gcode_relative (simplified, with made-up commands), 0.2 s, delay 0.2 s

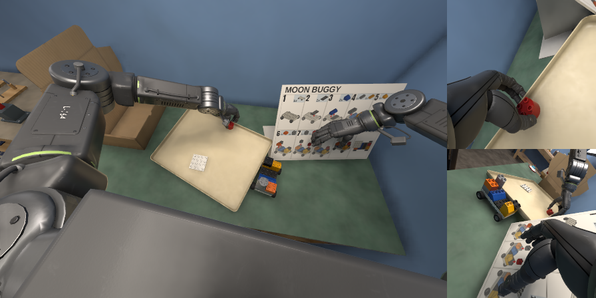R 489 -282 129, 0 0 -100, -11 99 0, 80, tips 13 -7 104, 18 85 106, 3 85 106, -11 86 102, -23 83 88. L 548 86 79, 0 1 -100, -83 56 0, 30, tips 15 -19 105, 20 -63 105, 6 -60 105, -9 -36 47, -18 -35 43. Camera 121 15 581, 50 12 -86, 23 -97 0

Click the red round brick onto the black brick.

T1 G91 G1 X-0.3 Y-0.2 Z0.1 A0.0 B0.0 C0.0 S80.0
T2 G91 G1 X-26.7 Y-43.0 Z7.4 A0.1 B0.2 C-13.2 S0.0
T2 M100 (thumb) -1.1 0.1 0.3
T2 M100 (index) -0.6 1.7 -0.6
T2 M100 (middle) 0.0 1.2 0.0
